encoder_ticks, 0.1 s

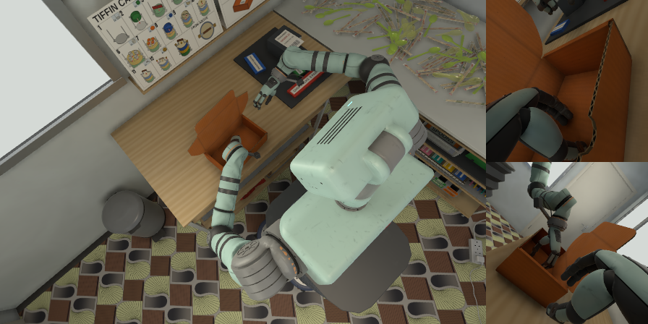R joints 50 57 -50 80 149 -69 -64, 504 -179 868, 1 39 -92, 2 92 39, 37, tips 13 16 104, 18 65 105, 4 65 105. L joints 32 16 -42 101 39 -85 50, 460 3 775, 0 0 -100, -86 50 0, 35, tips 13 -15 104, 17 -64 105, 4 -63 105. Torso joints 242. Base. Camera 67 208 1764, 32 -17 -93, -66 -75 -9
2617,2696,1479,2964,3747,1262,1325,37,13,16,104,18,65,105,4,65,105,2416,2230,1574,3192,2491,1076,2614,35,13,-15,104,17,-64,105,4,-63,105,242,0,0,2048

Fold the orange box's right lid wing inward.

2582,2620,1620,2798,3812,1096,1312,36,13,15,104,18,64,105,4,64,105,2415,2230,1567,3173,2480,1101,2603,36,13,-15,104,17,-64,105,4,-63,105,242,0,0,2048
